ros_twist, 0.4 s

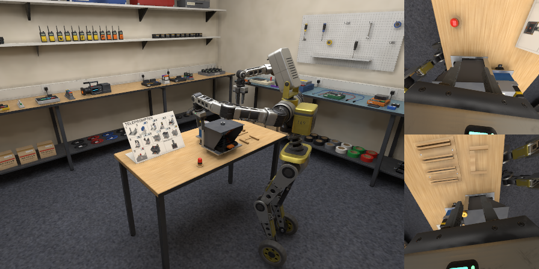R 443 -126 342, 1 0 -100, -98 20 -1, 42. L 542 280 249, -5 -13 -99, 88 -48 2, 50. Base. Camera -322 1621 874, 49 -77 -39, -84 -53 -1

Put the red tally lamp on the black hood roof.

right_twist: {linear: {x: -0.118, y: -0.137, z: 0.105}, angular: {x: 0.00, y: 0.00, z: 0.00}}
right_gripper: {position: 0.042}
left_twist: {linear: {x: -0.065, y: 0.143, z: -0.215}, angular: {x: -0.16, y: 0.10, z: 0.27}}
left_gripper: {position: 0.054}
cmd_vel: {linear: {x: 0.000, y: 0.000}, angular: {z: 0.000}}
